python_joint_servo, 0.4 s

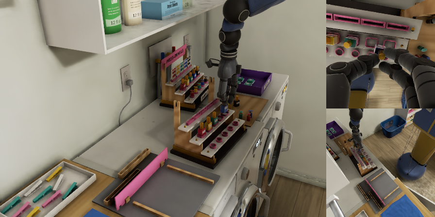R joints 116 33 -127 97 -69 16 -120, 825 -257 175, 2 -6 -100, 1 -100 6, 1, tips 0 -13 176, 15 14 178, -15 7 177. Torso joints 738. Camera 431 815 720, 48 -75 -46, -85 -53 -4
arm.servo_j([2.019, 0.570, -2.209, 1.684, -1.197, 0.276, -2.102])
arm.gripper.move(0.001)
arm.move_thumb(0.000, -0.013, 0.176)
arm.move_index(0.015, 0.014, 0.178)
arm.move_middle(-0.015, 0.007, 0.177)
torso.move(0.738)

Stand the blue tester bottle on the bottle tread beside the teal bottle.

arm.servo_j([1.999, 0.545, -2.205, 1.670, -1.168, 0.269, -2.173])
arm.gripper.move(0.000)
arm.move_thumb(0.000, -0.010, 0.175)
arm.move_index(0.015, 0.007, 0.176)
arm.move_middle(-0.015, 0.008, 0.176)
